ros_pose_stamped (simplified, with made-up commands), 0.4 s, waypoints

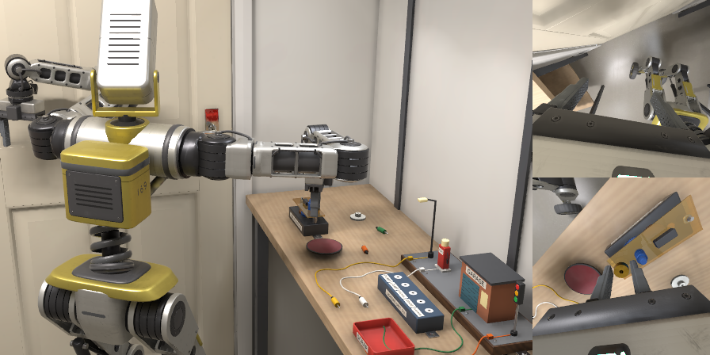R 390 -366 72, 0 0 -100, 99 13 0, 31. L 169 384 245, 0 0 -100, 0 -100 0, 110. Base. Camera -1456 -842 846, 89 30 -34, 32 -95 1
right_pose: {position: {x: 0.3898, y: -0.3657, z: 0.0718}, orientation: {x: -0.658, y: -0.753, z: 0.000, w: 0.001}}
right_gripper: {position: 0.0309}
left_pose: {position: {x: 0.1685, y: 0.3843, z: 0.2450}, orientation: {x: -1.000, y: 0.001, z: 0.000, w: 0.000}}
left_gripper: {position: 0.1100}
base: {forward: 0.0000, left: 0.0000, turn_left: 0.000}

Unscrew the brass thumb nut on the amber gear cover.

right_pose: {position: {x: 0.3898, y: -0.3654, z: 0.0719}, orientation: {x: -0.920, y: -0.392, z: 0.000, w: 0.001}}
base: {forward: -0.0001, left: 0.0000, turn_left: 0.000}
